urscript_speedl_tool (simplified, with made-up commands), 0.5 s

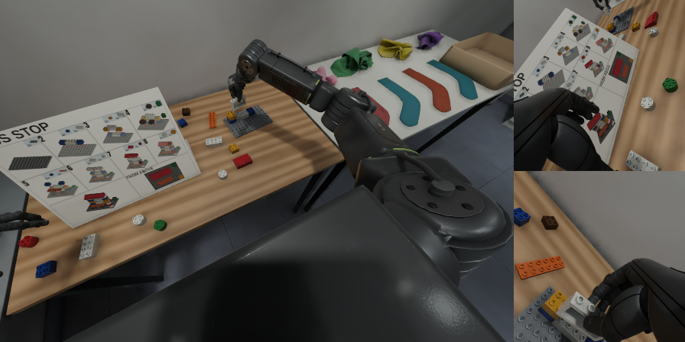R -75 431 581, 0 100 -1, -59 1 81, 10, tips 13 28 104, 20 50 106, 5 51 105, -9 34 48, -18 34 43. L -469 369 42, 0 100 0, -24 0 -97, 81, tips 13 10 103, 18 -89 104, 3 -90 105, -11 -90 102, -24 -88 86. Base. Camera 560, 0 86 50, 100 0 0

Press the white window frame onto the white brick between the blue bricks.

right: speedl(in_tool([-0.021, 0.026, 0.080, 0.00, -0.02, 0.10]), a=5)
right: rq_move(255)
right: set_thumb([0.000, 0.000, 0.000])
right: set_index([0.000, 0.000, 0.000])
right: set_middle([0.000, 0.000, 0.000])
right: set_ring([0.000, 0.002, -0.002])
right: set_little([0.000, 0.000, 0.000])
left: speedl(in_tool([0.000, 0.000, 0.000, 0.00, 0.00, 0.00]), a=5)
left: rq_move(0)
left: set_thumb([0.000, 0.000, 0.000])
left: set_index([0.000, 0.000, 0.000])
left: set_middle([0.000, 0.000, 0.000])
left: set_ring([0.000, 0.000, 0.000])
left: set_little([0.000, 0.000, 0.000])
set_base([0.000, 0.000, 0.000])
